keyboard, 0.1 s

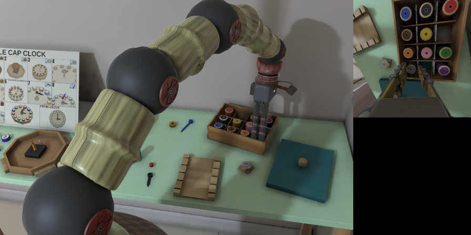R 239 776 922, -7 98 -19, 48 20 86, 34. Base. Camera 843, -3 61 79, 100 5 0

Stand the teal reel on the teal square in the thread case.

> a1 r7
